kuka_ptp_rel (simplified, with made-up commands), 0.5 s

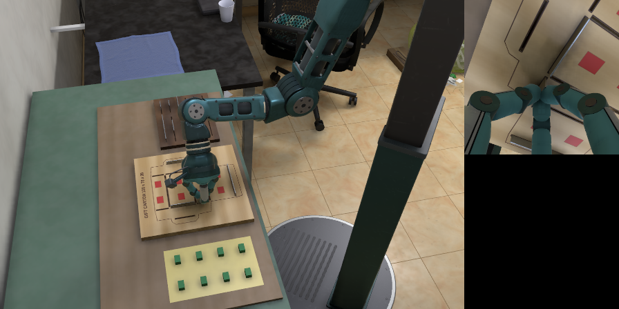R joints -43 12 87 40 -94 98, 305 307 48, 0 0 -100, 63 -77 0, 0, tips 0 -10 152, 6 3 151, -5 3 151. Torso joints 766. Base. Camera -134 980 1016, 33 -62 -71, -89 -46 0

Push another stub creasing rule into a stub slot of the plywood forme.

PTP_REL {A1 -0.01, A2 -0.02, A3 -1.09, A4 -0.05, A5 0.85, A6 -0.70}
GRIP(18.6)
